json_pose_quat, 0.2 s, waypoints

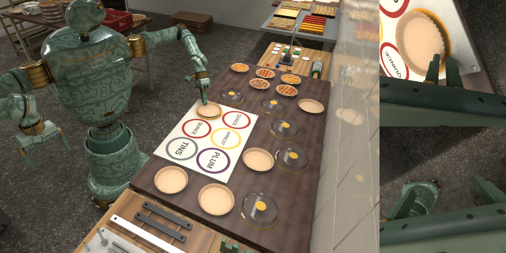R 469 -326 146, 10 2 -99, 18 -98 -1, 110. L 435 432 32, 47 -17 -87, -82 30 -50, 13. Base. Camera 1218 -305 790, -58 47 -66, 63 78 0
{"right": {"position": [0.469, -0.326, 0.146], "rotation": [0.008, -0.994, -0.092, -0.050], "gripper": 0.110}, "left": {"position": [0.435, 0.432, 0.032], "rotation": [0.147, -0.555, 0.791, -0.210], "gripper": 0.013}, "base": [0.000, 0.000, 0.000]}

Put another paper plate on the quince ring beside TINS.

{}
